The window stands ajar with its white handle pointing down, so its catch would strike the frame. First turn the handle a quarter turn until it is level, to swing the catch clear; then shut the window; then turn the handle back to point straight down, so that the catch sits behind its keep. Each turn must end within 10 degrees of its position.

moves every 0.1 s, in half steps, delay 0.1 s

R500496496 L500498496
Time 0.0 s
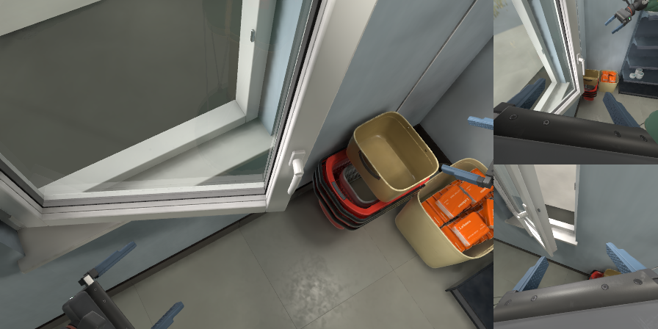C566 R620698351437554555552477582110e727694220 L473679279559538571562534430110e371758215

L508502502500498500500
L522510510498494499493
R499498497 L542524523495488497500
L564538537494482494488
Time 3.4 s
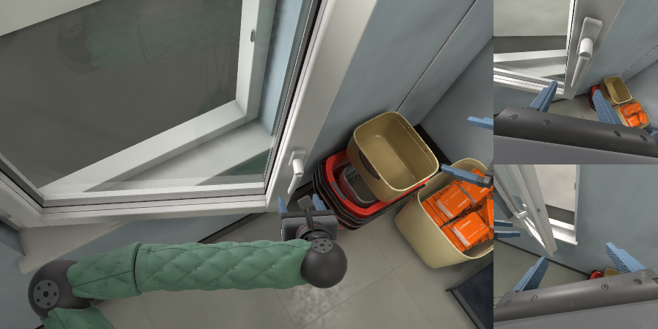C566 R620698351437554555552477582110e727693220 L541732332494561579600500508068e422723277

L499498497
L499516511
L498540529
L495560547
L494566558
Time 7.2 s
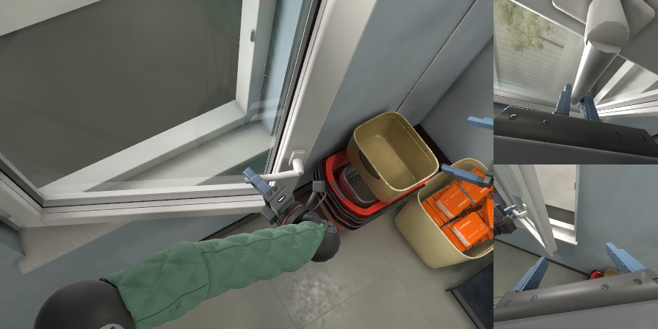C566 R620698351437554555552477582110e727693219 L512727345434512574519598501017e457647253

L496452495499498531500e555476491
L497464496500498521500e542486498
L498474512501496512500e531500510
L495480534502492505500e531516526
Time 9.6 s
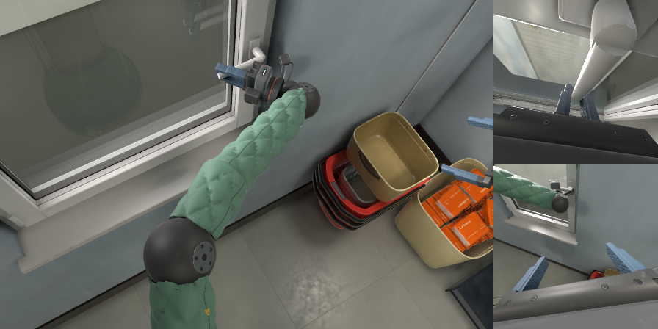C566 R620698351437554555552477582110e727693219 L494720409407500537500600499017e481680284

L494488503502500501500
hold
hold
L495496504506500494500
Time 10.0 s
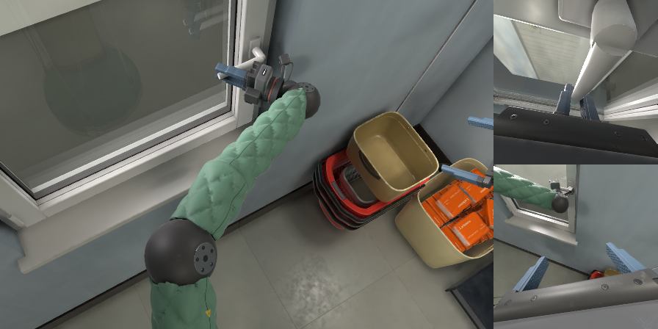C566 R620698351437554555552477582110e727693219 L494720409407500537500600499017e481681285

L495506504510500485500
L497520505517500473500
L501536507522502464500
L504550509523502458500
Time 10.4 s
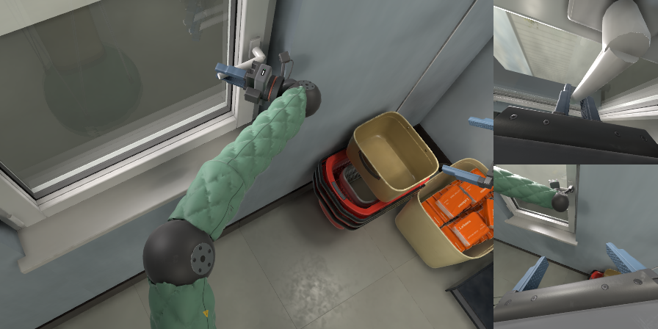C566 R620698350437554555552477582110e727693220 L494721409407506537508599506019e480682285

L508558511522502455500
L511558513522502455500
L516556516522504455500
L521556516522504455500
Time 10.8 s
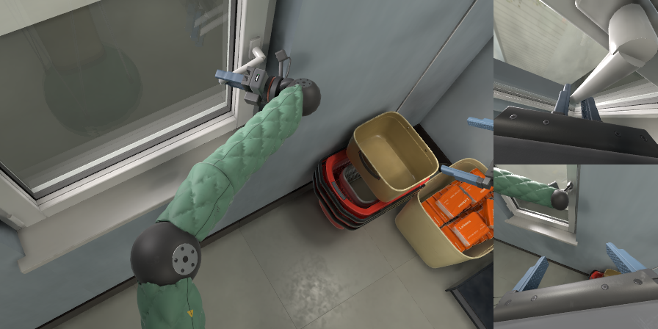C566 R619698350437554555552477582110e727693221 L495728410411522539532592521020e475687287

L524552518521504457500
L528548520521504457500
L532546522523504458500
L535540524522504460500
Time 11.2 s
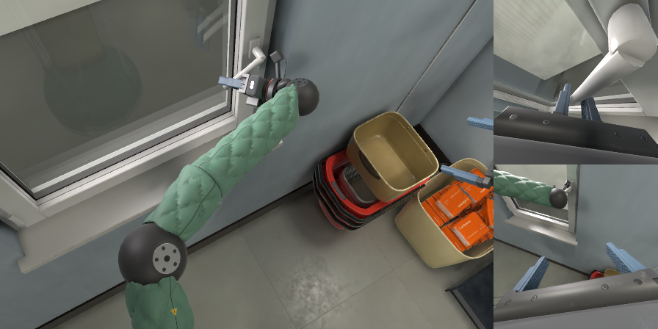C566 R619698351437554555552477582110e727693221 L498736412419539543554577533019e469693288

L539538525523504458500
R499496497 L539532525523502458500
R499496497 L542528527523502458500
L543522526523504458500
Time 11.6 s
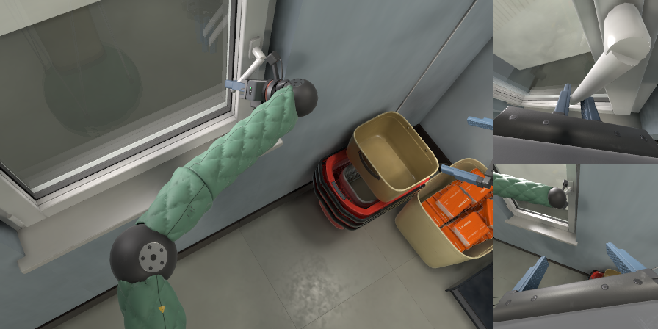C566 R619698351437554555552477582110e727694220 L503743415429550550571557543019e464699289

L545518526526504457500
R500496496 L545514526525504459500
L546510525525504459500
L546504525522504460500
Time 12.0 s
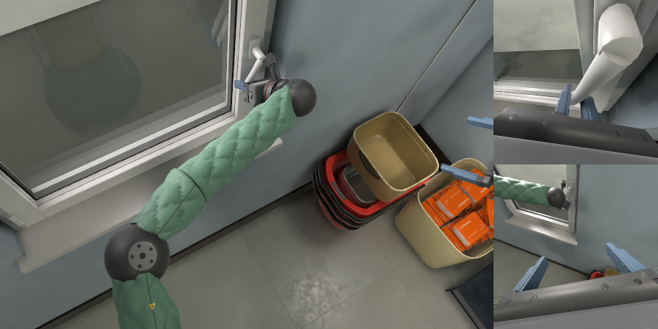C566 R620698351437554555552477582110e727694220 L510747419443558558582531548018e460704290

R500498496 L544500524521504461500
L537496520520502468500
L532494517517502473500
L526492514514502478500
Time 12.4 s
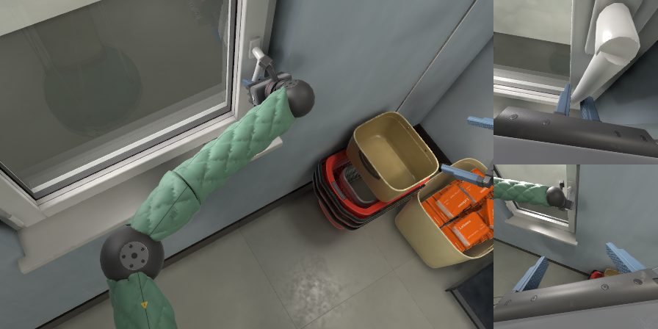C566 R620698351437554555552477582110e727694220 L516748423456562565586508551017e457710291

L523490512512502482500
L519490508
L515490506
L513490505504504493500
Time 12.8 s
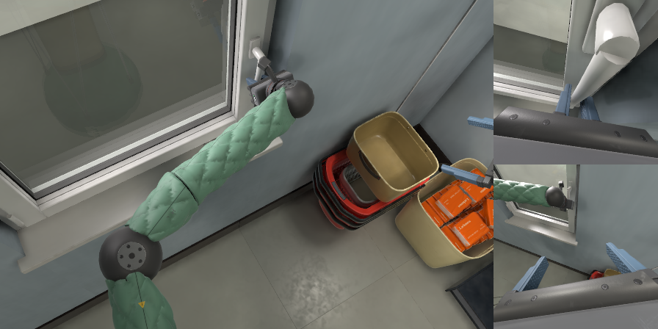C566 R620698351437554555552477582110e727694219 L518749424460562568586500551017e456712291

hold
hold
L510490499504502497540
L507500495502502501540
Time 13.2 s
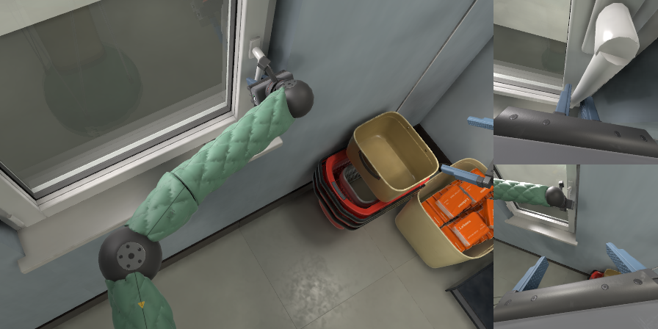C566 R620698351437554555552477582110e727694219 L518749424461562568586500550017e456712291

L510498485500502500535
L510492473501502498540
R493494492 L518470455501500498540
L525462436501500498538
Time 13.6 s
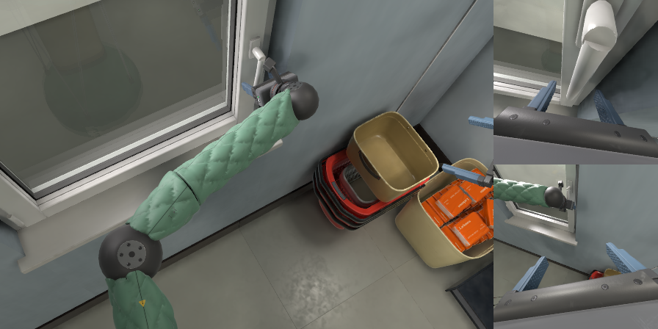C566 R620698351437554555552477582110e727693219 L521747421461561569587500549082e455711291

R497494494 L537458422
R502496496 L547458417
L553464415
L552470417
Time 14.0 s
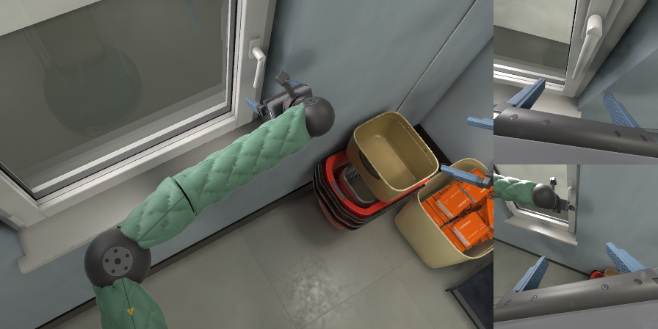C566 R620698351437554555552477582110e727693219 L529739406461561569587499549110e452704288

R499496497 L537478431e513480498
L524486452
L511492472
hold
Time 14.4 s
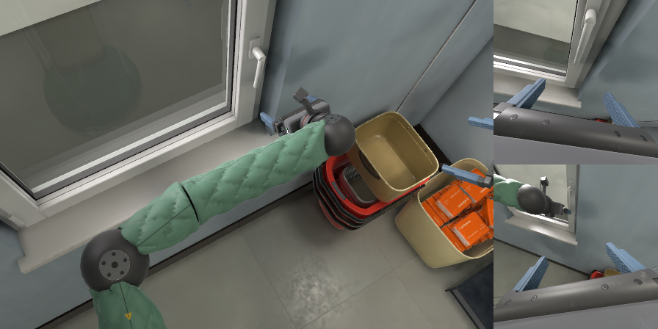C566 R620698351437554555552477582110e727693219 L536735394461561569587500549110e451699285

R497496496
hold
hold
hold
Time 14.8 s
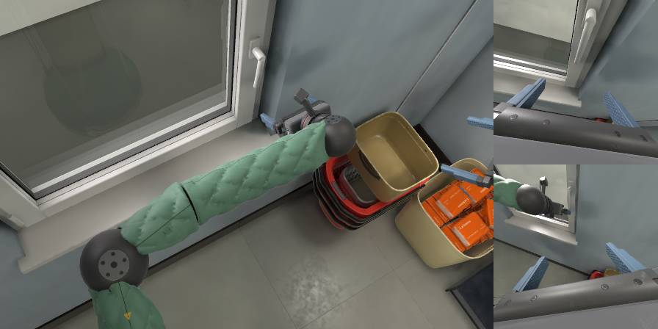C566 R620698351437554555552477582110e727693220 L536735393461561569587500549110e451699285

hold
L500496496
L500496496
hold
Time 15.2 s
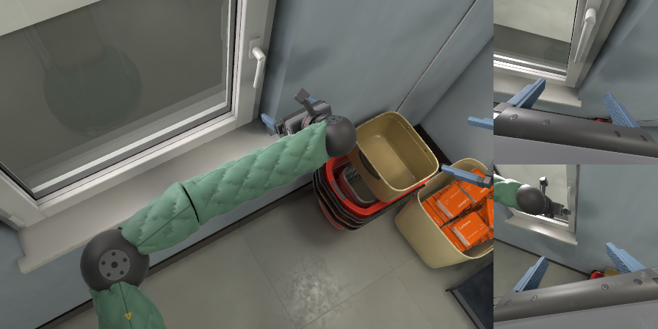C566 R620698351437554555552477582110e727693219 L536735393461561569587500549110e451699285

hold
hold
hold
hold
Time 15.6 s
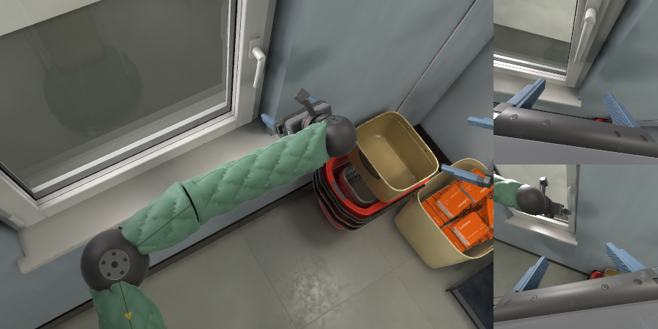C566 R620698351437554555552477582110e727693219 L536735393461561569587500549110e451699285

done
